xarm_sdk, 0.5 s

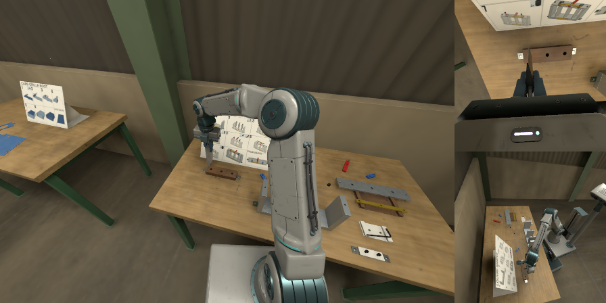R 541 264 177, 0 0 -100, -22 -98 0, 11. Base. Camera 6 154 679, 72 3 -69, 4 -100 0
arm.set_servo_cartesian([540.8, 263.6, 177.0, -179.7, 0.0, -12.7])
arm.set_gripper_position(87)
base.move(0.0, 0.0, 0.0)

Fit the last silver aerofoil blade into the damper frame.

arm.set_servo_cartesian([520.2, 171.3, 212.4, -179.8, 0.0, -12.7])
arm.set_gripper_position(2)
